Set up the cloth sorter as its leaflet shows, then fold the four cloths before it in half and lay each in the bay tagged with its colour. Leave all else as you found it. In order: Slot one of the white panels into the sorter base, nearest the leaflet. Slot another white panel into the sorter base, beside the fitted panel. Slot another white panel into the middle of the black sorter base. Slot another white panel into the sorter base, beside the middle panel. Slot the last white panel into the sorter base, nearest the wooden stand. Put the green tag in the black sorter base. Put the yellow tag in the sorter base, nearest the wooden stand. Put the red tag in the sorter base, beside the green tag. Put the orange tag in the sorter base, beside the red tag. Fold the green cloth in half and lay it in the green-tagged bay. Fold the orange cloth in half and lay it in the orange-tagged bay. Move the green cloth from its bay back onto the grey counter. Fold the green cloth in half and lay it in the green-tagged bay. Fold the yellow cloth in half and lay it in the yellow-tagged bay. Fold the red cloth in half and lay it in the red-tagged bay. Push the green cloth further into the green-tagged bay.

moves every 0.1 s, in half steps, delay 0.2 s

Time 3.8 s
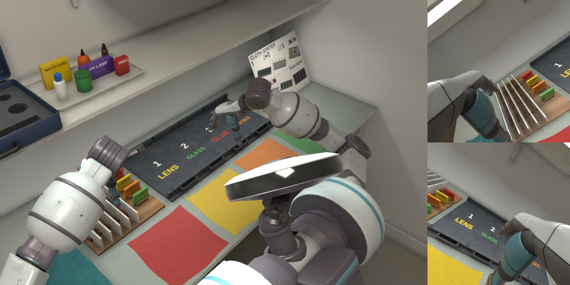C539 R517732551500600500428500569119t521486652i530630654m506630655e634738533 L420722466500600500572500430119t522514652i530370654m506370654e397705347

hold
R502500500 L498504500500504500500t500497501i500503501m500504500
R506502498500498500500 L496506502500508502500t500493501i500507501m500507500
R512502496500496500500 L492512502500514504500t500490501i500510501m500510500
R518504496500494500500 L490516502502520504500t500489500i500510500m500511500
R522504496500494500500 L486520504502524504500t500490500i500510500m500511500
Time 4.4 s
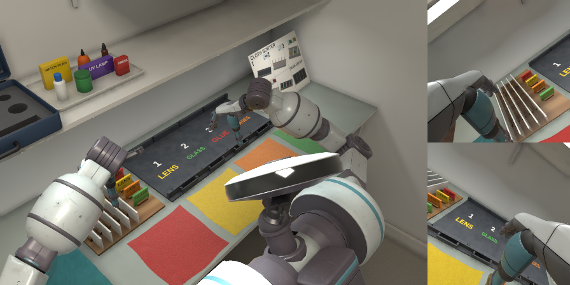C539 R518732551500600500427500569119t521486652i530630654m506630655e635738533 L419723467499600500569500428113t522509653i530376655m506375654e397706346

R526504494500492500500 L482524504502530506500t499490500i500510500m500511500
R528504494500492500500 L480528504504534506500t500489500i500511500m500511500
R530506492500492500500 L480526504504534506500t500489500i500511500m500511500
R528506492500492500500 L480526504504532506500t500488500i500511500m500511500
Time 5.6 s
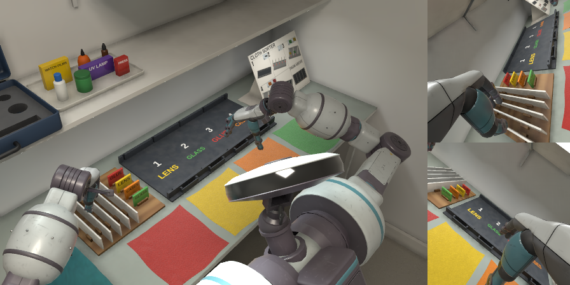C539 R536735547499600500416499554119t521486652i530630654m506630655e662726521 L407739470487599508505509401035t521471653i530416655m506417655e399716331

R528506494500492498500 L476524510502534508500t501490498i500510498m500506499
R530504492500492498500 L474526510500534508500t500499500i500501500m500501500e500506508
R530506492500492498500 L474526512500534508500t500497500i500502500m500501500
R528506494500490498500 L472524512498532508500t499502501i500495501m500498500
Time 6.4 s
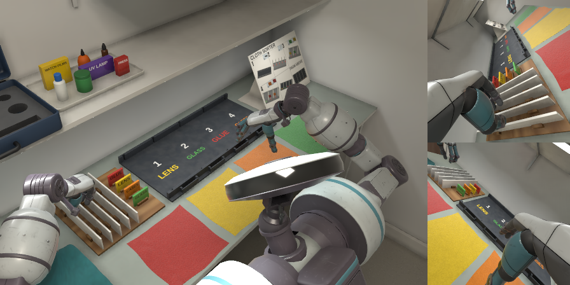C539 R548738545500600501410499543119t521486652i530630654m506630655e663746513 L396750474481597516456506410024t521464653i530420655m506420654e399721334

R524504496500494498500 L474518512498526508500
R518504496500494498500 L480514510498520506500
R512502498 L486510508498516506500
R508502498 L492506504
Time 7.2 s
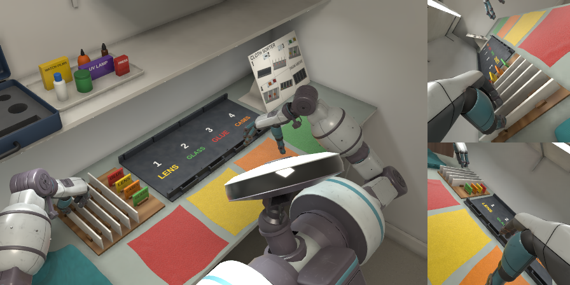C539 R555739544500600500407500537119t521486652i530630654m506630655e664754508 L388755478478596520434500425024t521464653i530419655m506420654e399724343

L500504500t500497500i500504500m500503500
L500508500t501493499i500505499m500502500e498492500
L498514498t500499500i500502500m500501500e500498496
L496516498t500498500i500502500m500501500
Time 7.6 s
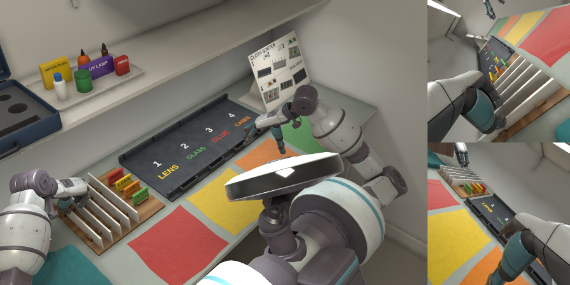C539 R555739544500600500407500537119t521486652i530630654m506630655e664754508 L388756478478596520434500425021t521463653i530422655m506421654e399724343

L496524498t500491498i500507498m500504499
R500500500500498500500 L496530500t499500500i500501500m500501500
L498532500i500498500
L500532500t500505501
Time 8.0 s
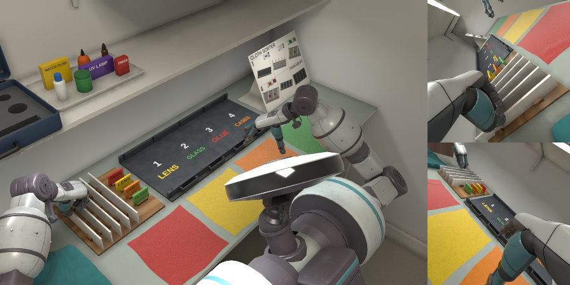C539 R555739544500600500407500537119t521486652i530630654m506630655e664754508 L387760478478596520434500425011t522456652i530427654m506424654e399725342

L500528500
L500526500
L500522500
L498524498
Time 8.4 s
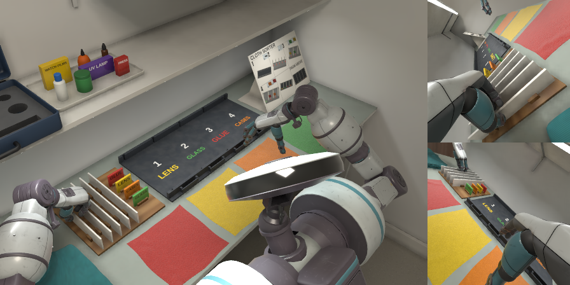C539 R555739544500600500407500536119t521486652i530630654m506630655e664754508 L387766478478595520434501425017t521460653i530424654m506423654e400728342

L498526500i500499501m500500501
R496502502
hold
hold
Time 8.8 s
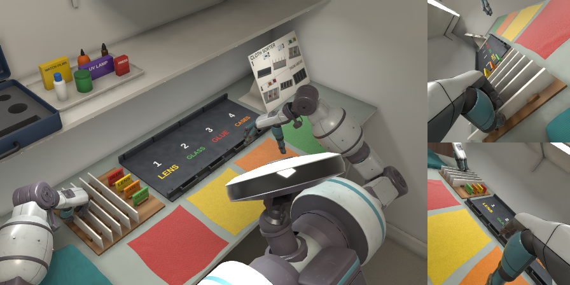C539 R555739543500600500407500536119t521486652i530630654m506630655e664754508 L388766478478595522434503425016t522460653i529424654m505424654e400729341

L498520500i501498500
L496516500492500500500
L496510500490500498500m501499501
L498504502488500496500i500497501m501499502
L496502502486500492500e494482528
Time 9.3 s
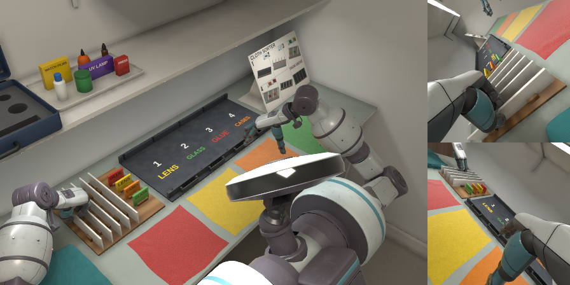C539 R555739543500600500407500536119t521486652i530630654m506630655e664754508 L387766477479595522434503425016t522460653i530424654m505424654e400729341

L496500502484500488500
L496502502480500484500i500501499m501499500
L496506504480502484500
L496510502482502484500
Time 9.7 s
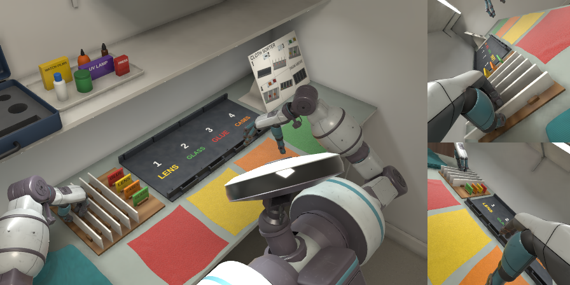C539 R555739543500600500407500536119t521486652i530630654m506630655e664754508 L387766477487598514434501425018t522460653i530422655m506423656e399727345

L496514502484500486500m500499500
L496518502486500490500
L498522502488500494500
Lm499497501
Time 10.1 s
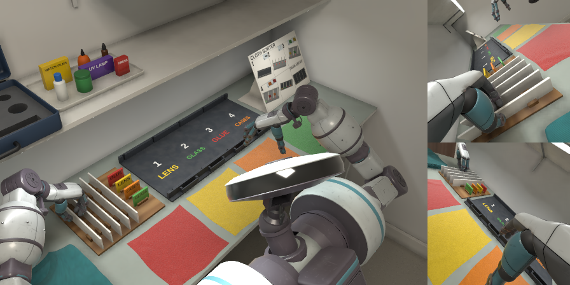C539 R555739543500600500407500536119t521486652i530630654m506630655e664754508 L387765477498600504434502425016t522460653i530423654m507425654e399726353

hold
Lm499496502
hold
L498520500t500499501m500498502
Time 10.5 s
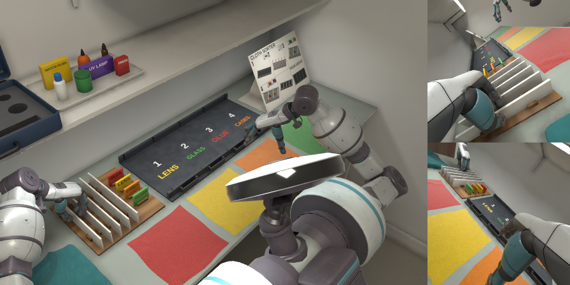C539 R555739543500600500407500536119t521486652i530630654m506630655e664754508 L387765477500600503434502425016t522461653i530423654m506425653e399726355

L498510500t500499500m500498501
L498498500t501493498i500504499m500501500
L500478502t501486496i499509498m500504499
L508460508t501486496i499509498
L526460524t500491498m500503499
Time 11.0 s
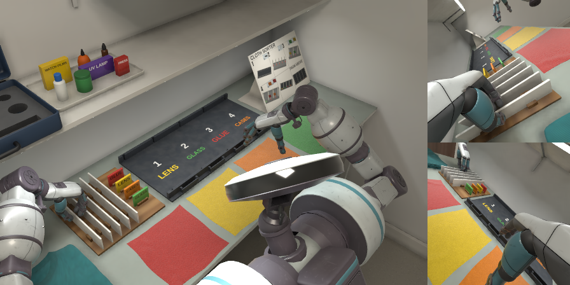C539 R555739544500600500407500536119t521486652i530630654m506630655e664754508 L387765477500600501434501425012t522457652i530425654m506424654e399726355

L546476542t499510503i500494502m500497501e500484536
L556490554
L556498556
L556500556
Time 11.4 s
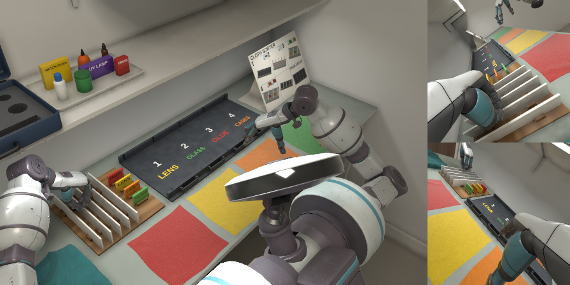C539 R555739543500600500407500536119t521486652i530630654m506630655e664754508 L393758484500600500434500425004t522452652i529428653m506426654e399723360

L556500554
L558500554t500501500e508498546
L556502552e508494544
L546508544
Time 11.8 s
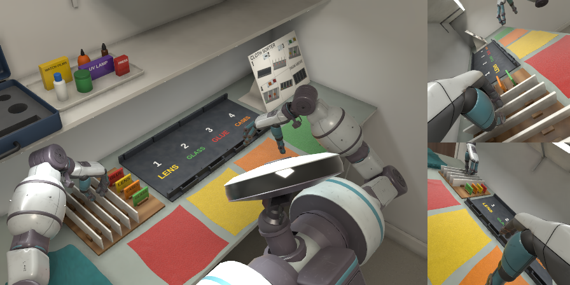C539 R555739544500600500407500536119t521486652i530630654m506630655e664754508 L405758496500600500434500425014t521459653i529425654m506425654e400724370

L534520532
L518526518
L506526506
L500518500
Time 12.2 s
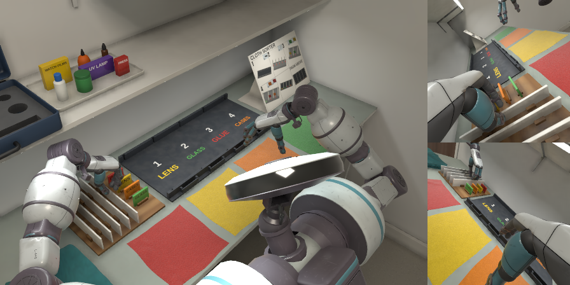C539 R555739544500600500407500536119t521486652i530630654m506630655e664754508 L413760505500600500434500425014t521459653i529425654m506425654e401724378

hold
hold
hold
L500502500
L500504500
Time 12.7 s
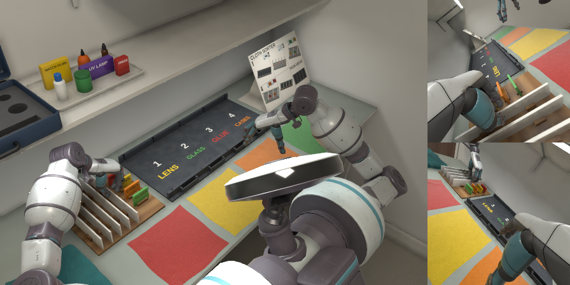C539 R555739544500600500407500536119t521486652i530630654m506630655e664754508 L414763505500600500434500425014t521459653i529425654m506425654e402726378

L500506500
L500508500
L500512500
L500514500
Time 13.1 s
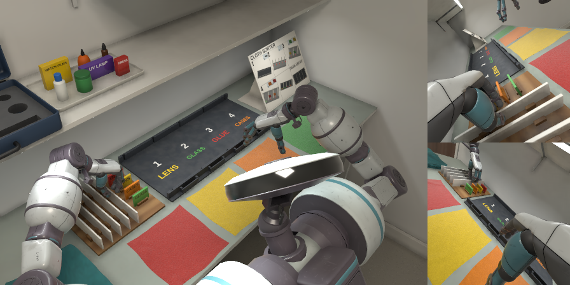C539 R555739544500600500407500536119t521486652i530630654m506630655e664754508 L414764505500600500434500425014t521459653i529425654m506425654e402726378

L500514502
L500510502
L500508500
hold
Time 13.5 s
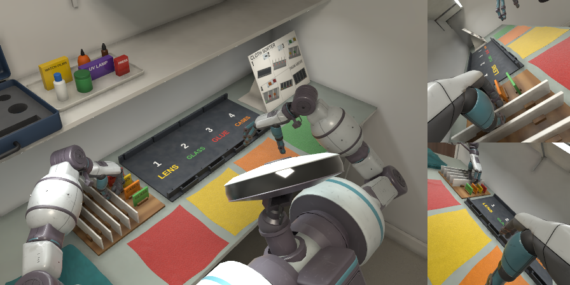C539 R555739544500600500407500536119t521486652i530630654m506630655e664754508 L414767505500600500434500425014t521459653i529425654m506425654e402728378

L500502500
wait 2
Lt500497500i501503500m500503500
Lt500495500i501504500m500504500
Li500505500m500505500
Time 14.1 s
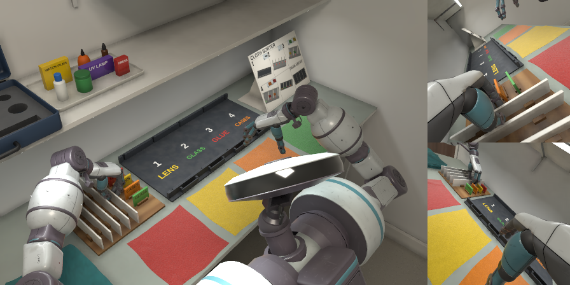C539 R555739544500600500407500536119t521486652i530630654m506630655e664754508 L414768505500600500434500425014t521459653i529425654m506425654e402728378

Lt500496500i500505500m500505500
Lt500496500i500505500m500505500
Lt500501500i500505500m500502500
Lt500495498i500503499m500501499
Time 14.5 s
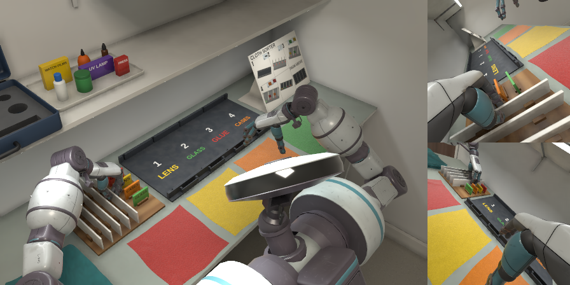C539 R555739544500600500407500536119t521486652i530630654m506630655e664754508 L414768505500600500434500425004t522455653i530430655m506430655e402728378

Lt501485495i499508497m500503498
Lt503475491i499513494m500506497
Lt503475490i499515493m501507496
Lt503475490i500516493m501509496
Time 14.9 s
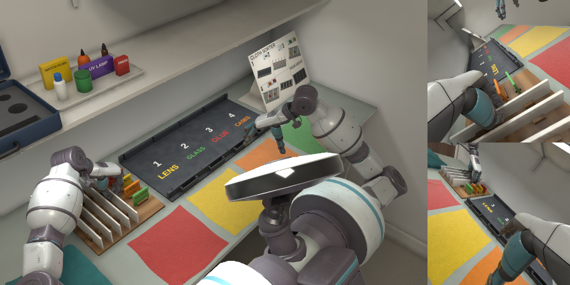C539 R555739544500600500407500536119t521486652i530630654m506630655e664754508 L414768505500600500434500425002t521453653i530432655m506431654e402728378

hold
hold
L500490500
L500480500
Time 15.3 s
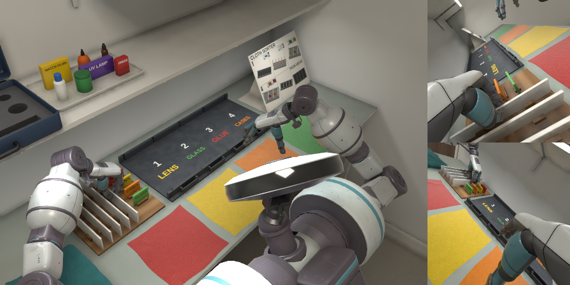C539 R555739544500600500407500536119t521486652i530630654m506630655e664754508 L414768505500600500434500425000t522452653i531432654m506431654e402728378

L502466500
L502456498e496474502
L500446498e496468504
L500440502e496466508
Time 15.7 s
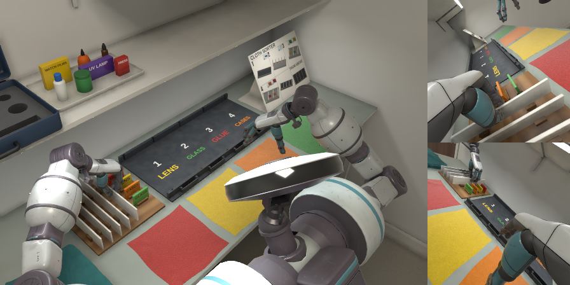C539 R555739544500600500407500536119t521486652i530630654m506630655e664754508 L414763505500600500434500425000t522452653i531432654m506431654e402727378

L510444510
L518456520
L530476534
L538492544
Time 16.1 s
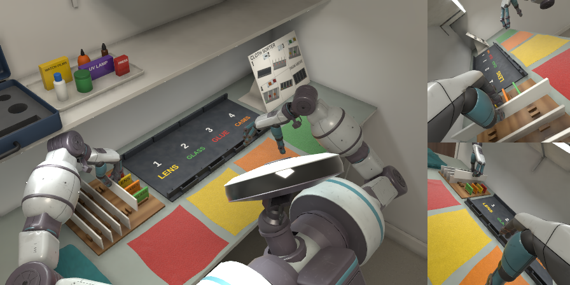C539 R555739543500600500407500536119t521486652i530630654m506630655e664754508 L415751506500600500434500425000t522452653i531432654m506431654e401720380

L544500548
L544500548
L544500548e518494546
L544500548e518490544
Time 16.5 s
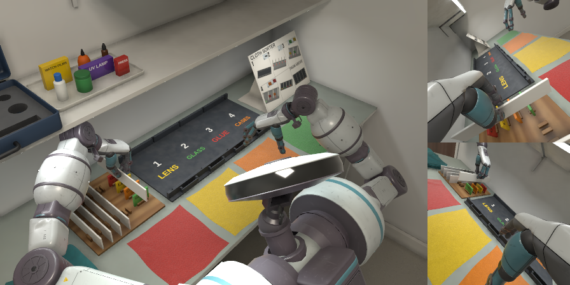C539 R555739544500600500407500536119t521486652i530630654m506630655e664754508 L423749516500600500434500425000t522452653i531432654m506431654e404719389

L544500546e518492544
L544502546e520496544
L544500548
L544498548
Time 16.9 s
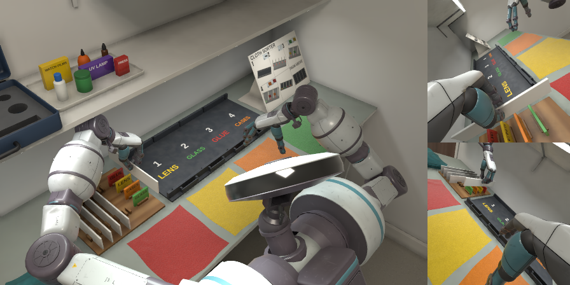C539 R555739544500600500407500536119t521486652i530630654m506630655e664754508 L432750526500600500434500425000t522452653i531432654m506431654e407718399

L544502548
L544502548
L544504548e528494546
L542504548e530494548
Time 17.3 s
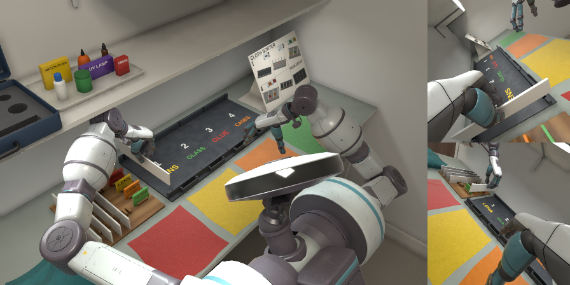C539 R555739544500600500407500536119t521486652i530630654m506630655e664754508 L441750537500600500434500425000t522452653i531432654m506431654e413717409

L542504548e532496548
L542506548e534498548
L542506550e536494548
L542506548e536494544
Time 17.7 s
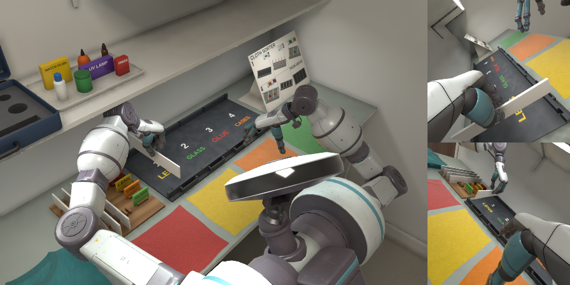C539 R555739544500600500407500536119t521486652i530630654m506630655e664754508 L449751547500600500434500425000t522452653i531432654m506431654e419717420

L538504542e532496536
L532502536e528496530
L524502526t503476491i498517493
L518500518
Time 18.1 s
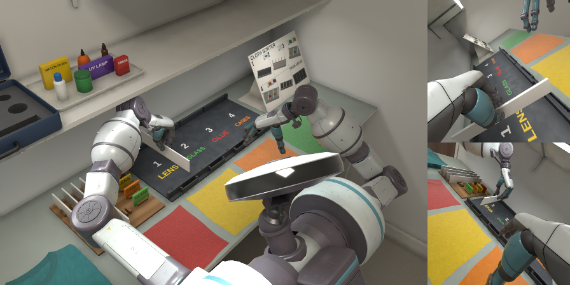C539 R555739544500600500407500536119t521486652i530630654m506630655e664754508 L457752557500600500434500425000t522452653i531432654m506431654e427715429

L508500510
hold
hold
hold
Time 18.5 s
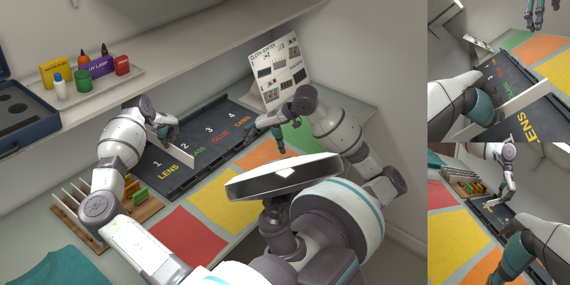C539 R555739544500600500407500536119t521486652i530630654m506630655e664754508 L460753561500600500434500425000t522452653i531432655m506431654e430715434

hold
B500497500
B501494500
B502490500
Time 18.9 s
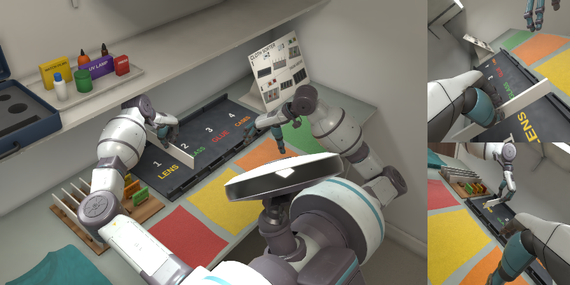C539 R555739544500600500407500536119t521486652i530630654m506630655e664754508 L460753561500600500434500425000t522452653i531432655m506431654e430715434

B502487500
B502484500
L502500500 B503481500
B503478501
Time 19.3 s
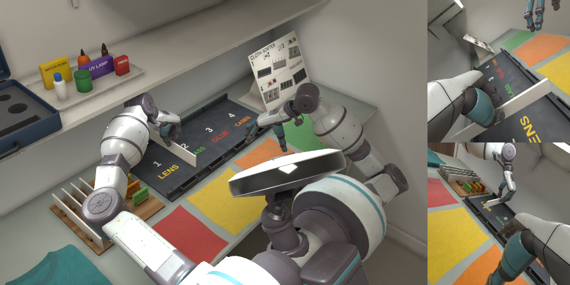C539 R557739547500600500407500536119t521486652i530630654m506630655e666754511 L463753564500600500434500425000t522452653i531432655m506431654e432715437

B503476501
B504473500
B504471500
B505469500
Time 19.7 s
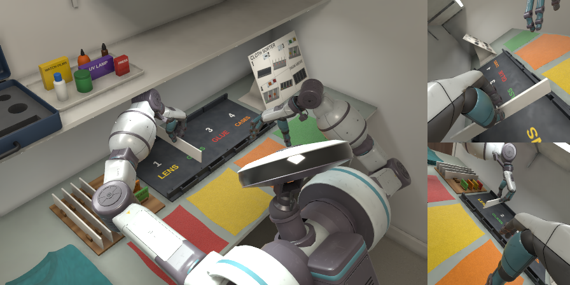C539 R563739555500600500407500536119t521486652i530630654m506630655e671754518 L468753572500600500434500425000t522452653i531432655m506431654e438715443

B505467501
B505464501
B505463501
B505462500
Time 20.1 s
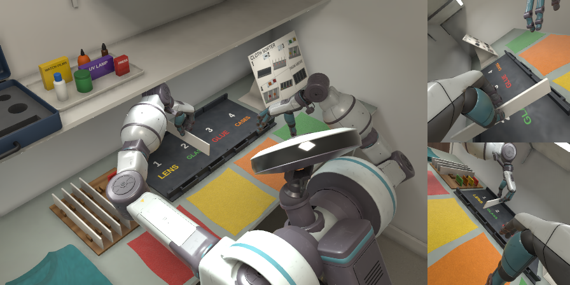C539 R571739566500600500407500536119t521486652i530630654m506630655e679754529 L476753583500600500434500425000t522452653i531432655m506431654e445715454

B506461500
B506460500
B506460501
B506460501
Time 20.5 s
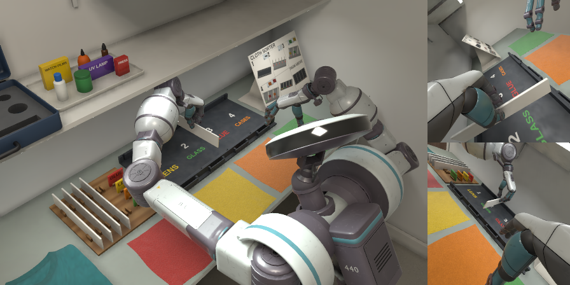C539 R580739579500600500407500536119t521486652i530630654m506630655e688754542 L486753596500600500434500425000t522452653i531432655m506431654e455715467

B506459501
B505460500
B505460500
B506461500
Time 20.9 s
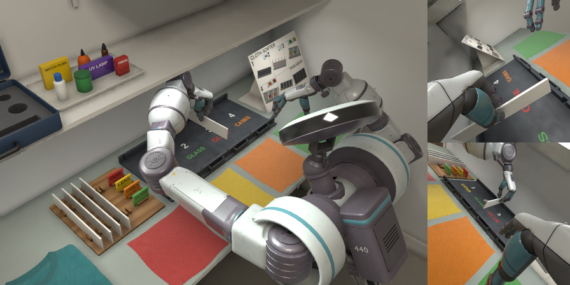C539 R590739593500600500407500536119t521486652i530630654m506630655e698754557 L495753610500600500434500425000t522452653i531432655m506431654e465715481

B506462501
B505464501
B505466501
B505467500
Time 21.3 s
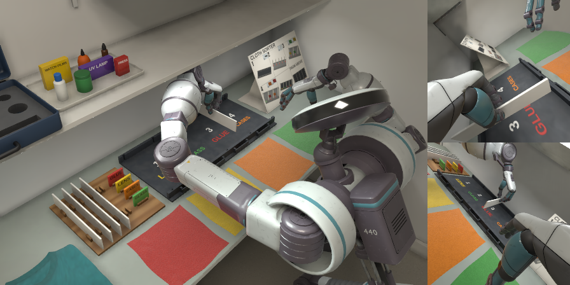C539 R600739607500600500407500536119t521486652i530630654m506630655e707754570 L505753623500600500434500425000t522452653i531432655m506431654e475715494

B504469500
B504471500
B504474500
B503477500
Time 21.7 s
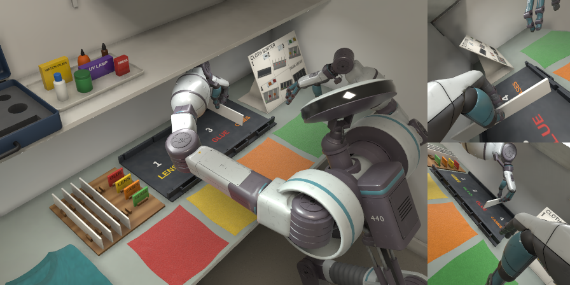C539 R608739618500600500407500536119t521486652i530630654m506630655e716754582 L513753634500600500434500425000t522452653i531432655m506431654e483715506

B503480501
B503482501
B502485500
B501488500
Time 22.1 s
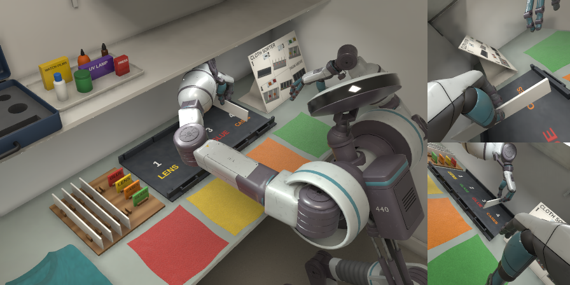C539 R613739626500600500407500536119t521486652i530630654m506630655e721754590 L518753642500600500434500424000t522452653i531432655m506431654e489715514

B501492500
B501495500
hold
hold
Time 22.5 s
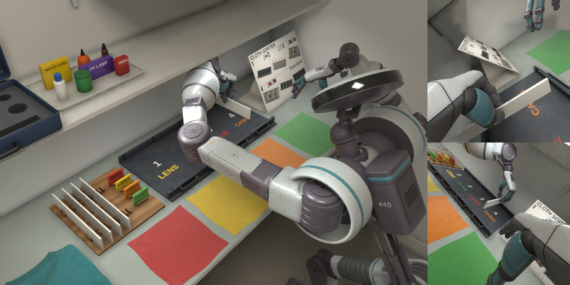C539 R616739630500600500407500536119t521486652i530630654m506630655e724754595 L521753646500600500434500425000t522452653i531432655m506431654e492715518

hold
hold
hold
hold
